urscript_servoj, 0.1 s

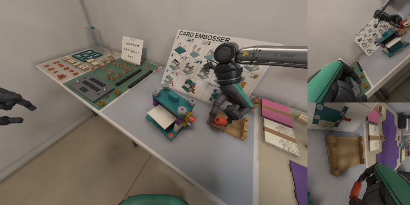R joints 131 52 -118 107 -66 111 -46, 403 -234 80, -48 35 -81, -14 -94 -32, 24, tips 16 21 124, 16 74 125, 6 45 63, -10 43 56, -22 42 51. L joints 96 128 -77 129 151 -52 -63, 368 352 169, 30 -31 -90, -63 65 -43, 16, tips 15 -25 124, 15 -68 126, 7 -43 74, -10 -41 66, -21 -39 60. Torso joints 150. Base. Head 0 32. Camera 198 0 388, 69 0 -72, 0 -100 0
servoj([2.2826, 0.9013, -2.0581, 1.8664, -1.1475, 1.9329, -0.7961]) # right
rq_move(192) # right
set_thumb([0.016, 0.021, 0.124]) # right
set_index([0.016, 0.074, 0.125]) # right
set_middle([0.006, 0.045, 0.063]) # right
set_ring([-0.010, 0.043, 0.056]) # right
set_little([-0.022, 0.042, 0.051]) # right
servoj([1.6699, 2.2356, -1.3403, 2.2459, 2.6325, -0.9027, -1.1047]) # left
rq_move(214) # left
set_thumb([0.015, -0.025, 0.124]) # left
set_index([0.015, -0.068, 0.126]) # left
set_middle([0.007, -0.043, 0.074]) # left
set_ring([-0.010, -0.041, 0.066]) # left
set_little([-0.021, -0.039, 0.060]) # left
set_torso([0.150])
set_base([0.000, 0.000, 0.0000])
set_head([-0.0014, 0.5528])

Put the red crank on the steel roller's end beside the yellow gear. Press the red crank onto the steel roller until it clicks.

servoj([2.2557, 0.8879, -2.0835, 1.8395, -1.0542, 1.9147, -0.6582]) # right
rq_move(231) # right
set_thumb([0.015, 0.028, 0.123]) # right
set_index([0.016, 0.065, 0.124]) # right
set_ring([-0.011, 0.042, 0.056]) # right
servoj([1.6705, 2.2361, -1.3398, 2.2457, 2.6333, -0.9038, -1.1044]) # left
rq_move(213) # left
set_middle([0.007, -0.043, 0.075]) # left
set_base([0.000, 0.000, 0.0001])
set_head([0.0007, 0.5529])
